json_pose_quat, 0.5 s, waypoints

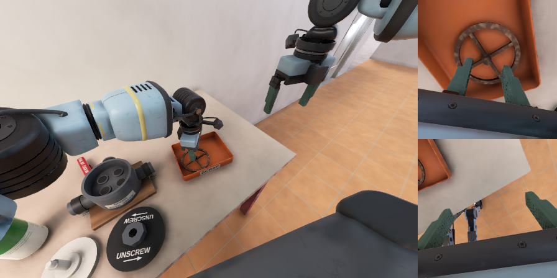R 469 -337 250, 0 0 -100, 0 -100 0, 110. L 542 -75 51, 0 0 -100, -90 44 0, 44. Base. Camera 213 -25 463, 66 -22 -72, -31 -95 0
{"right": {"position": [0.469, -0.337, 0.250], "rotation": [0.000, 1.000, 0.000, 0.000], "gripper": 0.110}, "left": {"position": [0.542, -0.075, 0.051], "rotation": [0.001, -0.529, 0.849, 0.000], "gripper": 0.044}, "base": [0.000, 0.000, 0.000]}

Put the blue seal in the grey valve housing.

{"left": {"position": [0.523, -0.006, 0.135], "rotation": [0.000, -0.529, 0.849, 0.000]}}
